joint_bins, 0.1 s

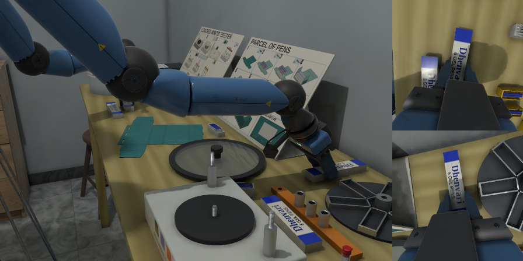R joints 20 32 52 4 -51 -6, 704 -431 23, 54 -14 -83, -26 -97 0, 33. L joints 9 21 74 -19 -84 62, 585 374 22, 12 35 -93, 95 -33 0, 33. Torso joints 702. Base. Camera 14 -869 413, 55 76 -36, 81 -59 -1

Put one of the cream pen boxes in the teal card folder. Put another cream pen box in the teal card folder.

128 124 146 129 113 125 28 127 128 138 130 118 113 27 128 128 128 128
